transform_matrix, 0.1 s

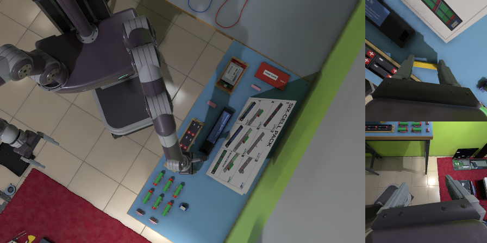R 339 -325 191, 56 38 -73, 68 -72 15, 94. L 586 215 27, 13 32 -94, 93 -37 0, 61. Base. Camera 609 141 1537, -15 7 -99, 36 93 1
right matrix: 0.466 0.681 0.565 0.339 0.584 -0.716 0.382 -0.325 0.664 0.152 -0.732 0.191; gripper: 0.094
left matrix: 0.344 0.930 0.126 0.586 0.875 -0.366 0.316 0.215 0.340 0.001 -0.940 0.027; gripper: 0.061
base: 0.000 0.000 0.000

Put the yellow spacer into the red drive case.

left matrix: 0.344 0.930 0.125 0.586 0.875 -0.366 0.316 0.215 0.340 0.001 -0.940 0.027; gripper: 0.084
